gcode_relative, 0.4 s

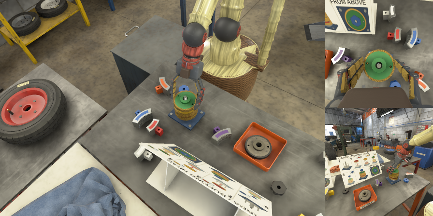R 493 75 122, 35 5 -94, 15 -99 0, 99. Camera 961 457 935, -38 -44 -81, -62 77 -12

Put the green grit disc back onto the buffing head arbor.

G91 G1 X0.0 Y-0.1 Z-11.7 A-0.1 B-0.1 C-0.5 S89.4
